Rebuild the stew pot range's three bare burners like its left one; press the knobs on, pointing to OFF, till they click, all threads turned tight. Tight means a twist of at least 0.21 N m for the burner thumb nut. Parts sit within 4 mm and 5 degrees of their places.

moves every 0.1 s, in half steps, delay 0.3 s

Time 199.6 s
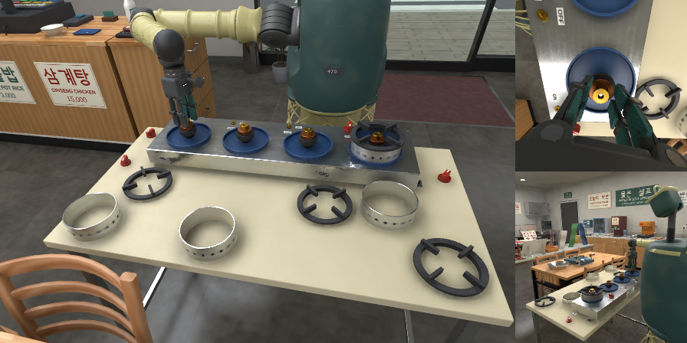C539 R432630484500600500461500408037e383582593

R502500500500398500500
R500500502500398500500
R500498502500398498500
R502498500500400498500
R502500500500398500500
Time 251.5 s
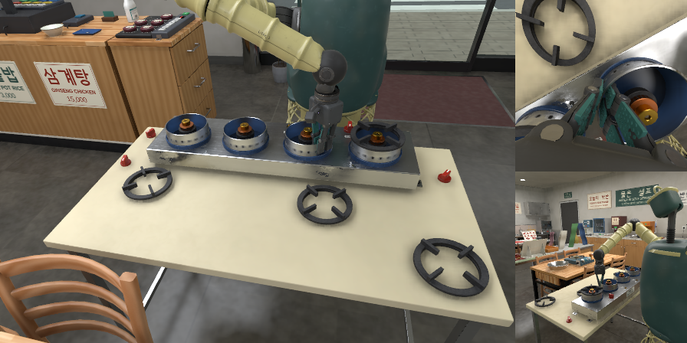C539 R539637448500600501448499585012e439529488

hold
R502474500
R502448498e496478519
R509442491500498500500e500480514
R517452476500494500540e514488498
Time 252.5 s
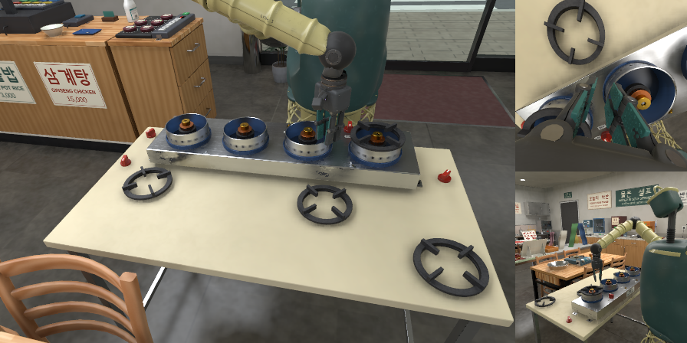C539 R543625441500600501443499582035e442526488

R562526412498478498500e568540444
R562526412498478498500e568542446
R562526410498476498500e571542450
R562528410496476498500e575546451
R562528412496478498500e575550455
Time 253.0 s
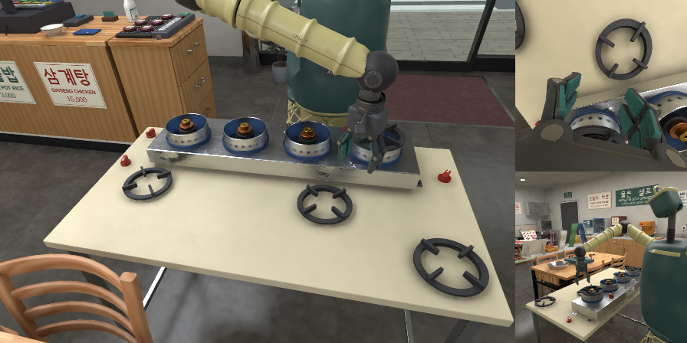C539 R559630417499600502427498568074e461535471

R562526412498478498500e580550459
R562526412498478500500e584552462
R562526412496478500500e587554466
R562528412496478498500e589554472
R559526415496478498500e592556475
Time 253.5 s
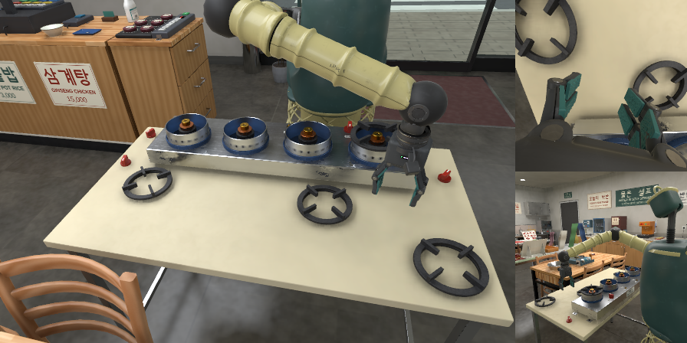C539 R576637392500600502414499551074e482548458

R555524421496480498500
R549520434496484498500
R538516447496486500500
R524510463498490500500
R516506478
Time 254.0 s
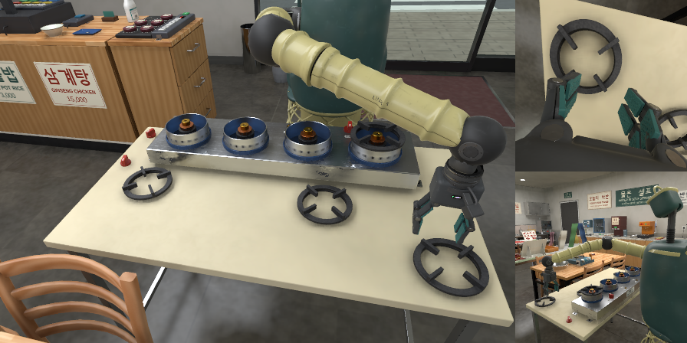C539 R592644369500600501405500532074e507564450

R507504489496498500500
hold
hold
hold
hold
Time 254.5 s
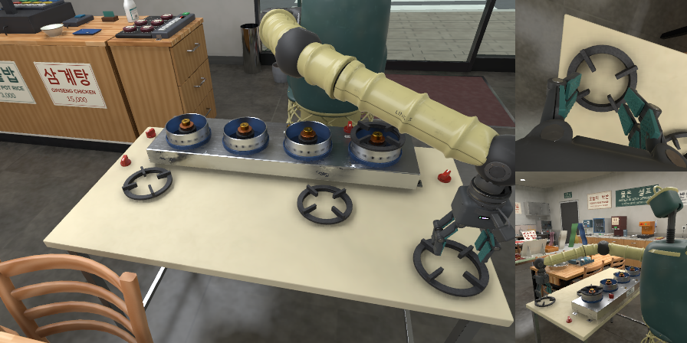C539 R598647360500600501403500525074e521570449

R500520500
R498542498e500528496
R498550498e499538494
R498544500e500528496
R500534502500500498500
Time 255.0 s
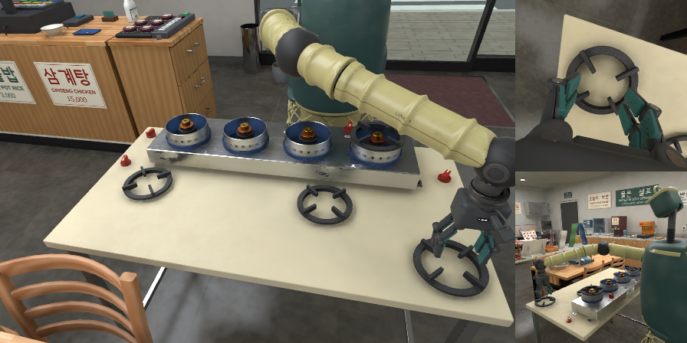C539 R598650360500600500403500525074e521571449

R502526500
R500516500
hold
hold
R500498500500500500460
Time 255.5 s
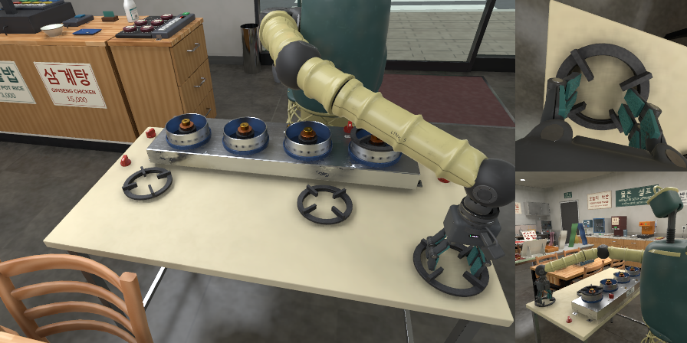C539 R598660359501600500403501525074e521578448

R500500500500500500460
R500500500500500500460
R500498500500500500460
R500498500500500500490
R500498500500500500490
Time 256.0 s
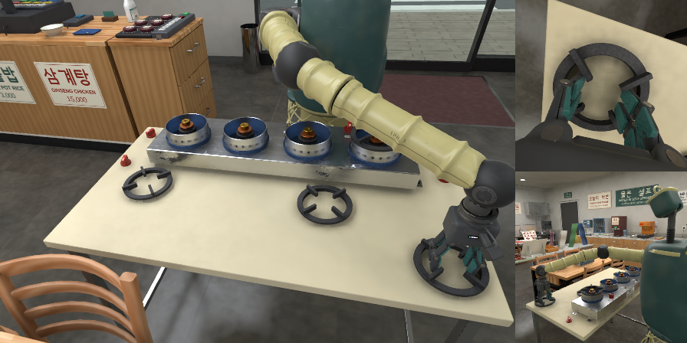C539 R598660359501600500403501525061e520578448

R500498500500500500490
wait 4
R500474502
R498444504
R490414515e474448503
R483400528e455438507
R470406540
R462418555
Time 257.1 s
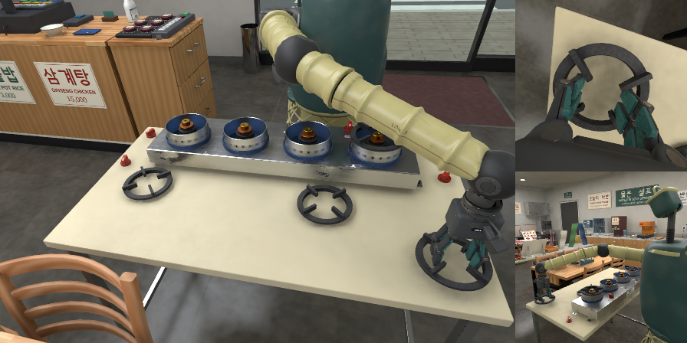C539 R597653360500600500403500525061e520574448

R453432566
R448444574e410444522
R445458581e408454525
R443466583e411456528
R442472587e413460532
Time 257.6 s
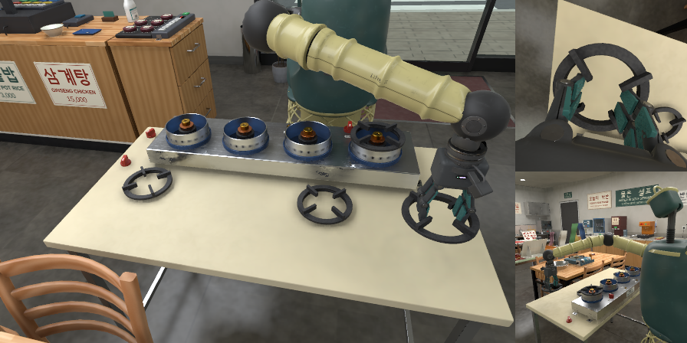C539 R588631374501600499403501525061e502555452

R442476587e416462536
R440478588e420466537
R439478586e422470539
R442478587502498502500e424472543
R442478587e427474545
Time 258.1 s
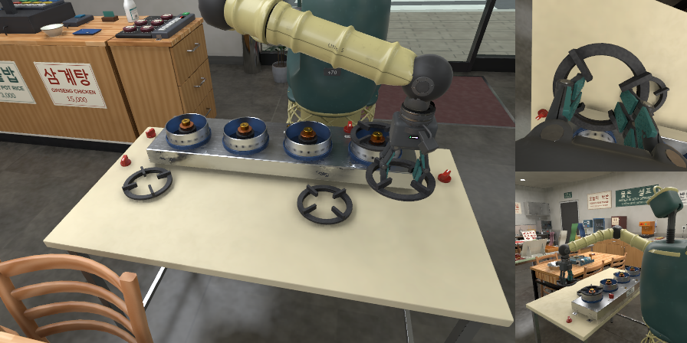C539 R573624398501600499403501524061e477543461

R442478587e427474549
R441478585e427478551
R441478585e430480554
R442480587e432482556
R442482587e432484558
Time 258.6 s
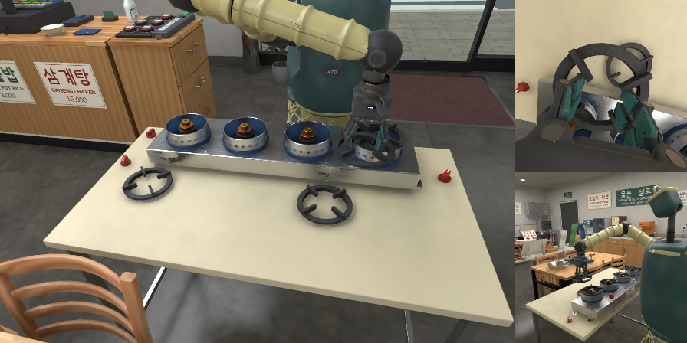C539 R557619422500600499403501523061e455535474

R441486585e432490560
R445498581e438498555
R450510574
R462522557
R476530537
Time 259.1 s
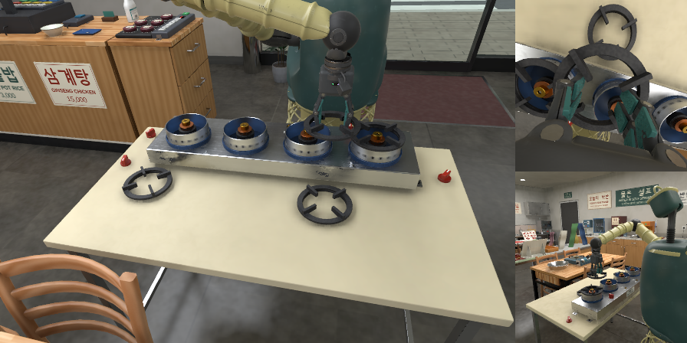C539 R542615445500600499403501523061e436530490

R490528519e488518501
R497520506502500500500e492516497
R498508502
R500500502
hold
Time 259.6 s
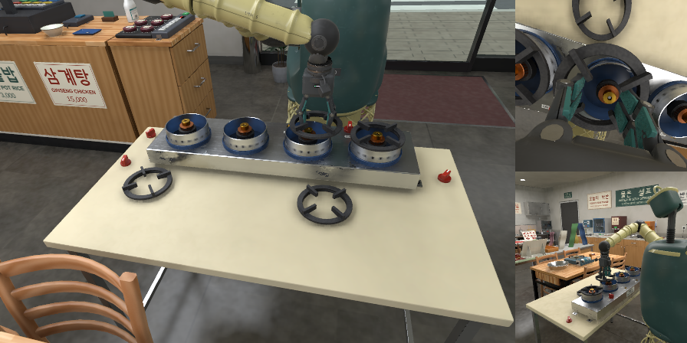C539 R534622456500600500403500523061e426533498

hold
hold
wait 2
R488504516
R475512531
R477518527
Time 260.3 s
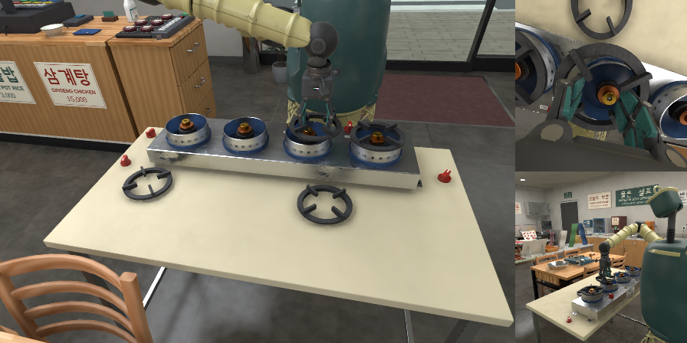C539 R534623457500600500403500524061e426534497

R489522511e488518501
R498522504e497518492
R500518502
R500508502
hold
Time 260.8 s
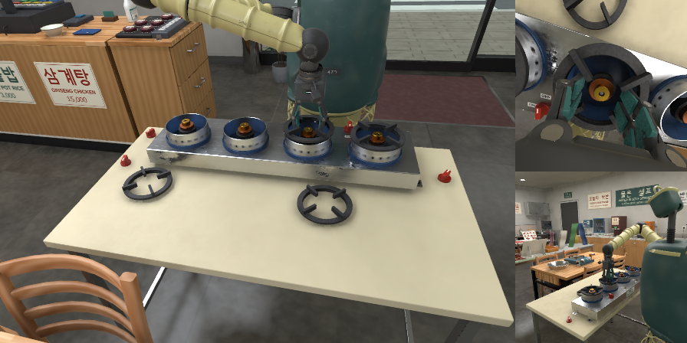C539 R530629461500600500403500524061e422536500

hold
R500502500502500500512
R500502500
hold
hold
hold
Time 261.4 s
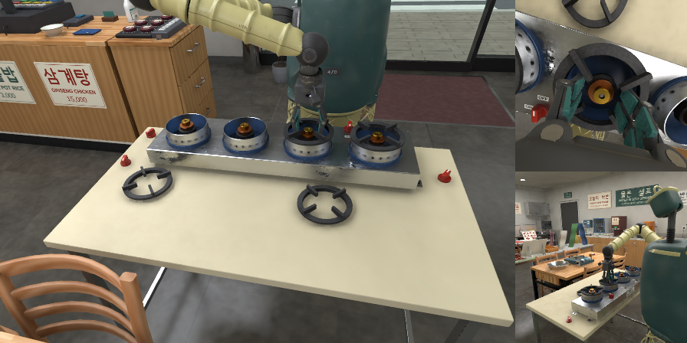C539 R530631462501600500403501523063e422538499

hold
R502474500
R503450494
R506446467e509478505
R509458439e518492486
R512480412e530502466
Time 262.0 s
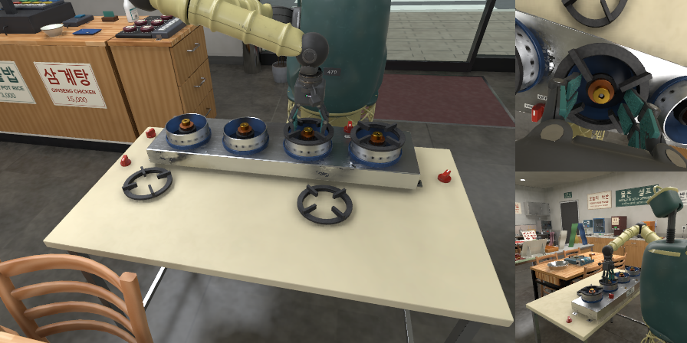C539 R530629461501600501403501523073e422537500

R517500399e539508453
R518514397e542516449
R516522397e542520449
R515536400e542528447
R515550408496500500500e540534447
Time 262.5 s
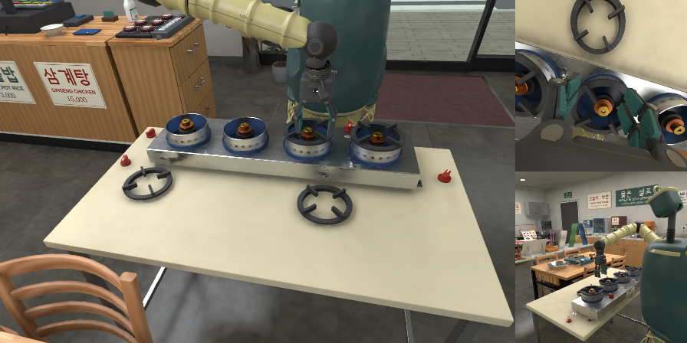C539 R532620443501600501403501523073e428535495

R512566426e535540454
R508576447e528542461
R504572467e517538472
R502560484e508532481
R501544494e505522487
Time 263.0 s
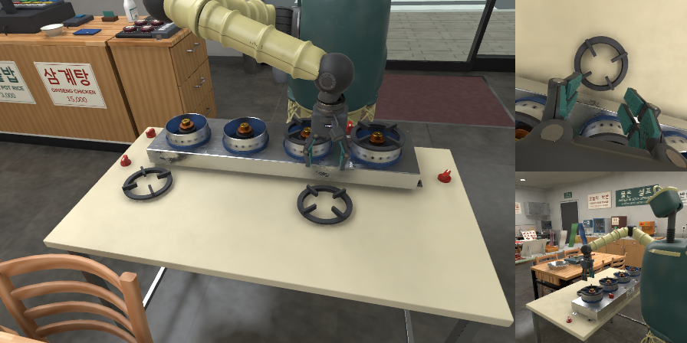C539 R536631418500600501403500524073e439543480

R500528500e501512494
R500514502e500506498
Re500502500
hold
hold
